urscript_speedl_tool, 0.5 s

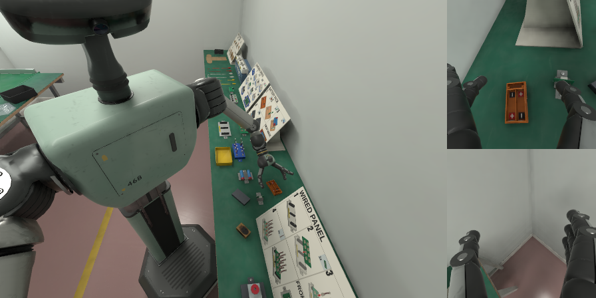R 163 377 -402, 73 48 -49, -58 5 -81, 126, tips 0 -75 145, 23 74 147, 0 74 147, -23 74 147. L 287 791 580, 37 59 -72, -93 25 -27, 107, tips 0 64 145, 23 -98 133, 0 -61 147, -23 -101 130. Base. Camera 879, 2 70 72, 100 -3 0

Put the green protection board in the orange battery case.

speedl(in_tool([-0.259, 0.051, -0.014, -0.02, -0.06, 0.26]), a=5) # right
rq_move(0) # right
set_thumb([0.000, 0.000, 0.000]) # right
set_index([0.000, 0.000, 0.000]) # right
set_middle([0.000, 0.000, 0.000]) # right
set_ring([0.000, 0.000, 0.000]) # right
speedl(in_tool([0.010, 0.040, 0.006, 0.21, -0.28, -0.47]), a=5) # left
rq_move(104) # left
set_thumb([0.000, -0.018, 0.001]) # left
set_index([0.000, 0.000, 0.000]) # left
set_middle([0.000, 0.035, 0.000]) # left
set_ring([0.000, 0.000, 0.000]) # left
set_base([0.000, 0.000, 0.000])
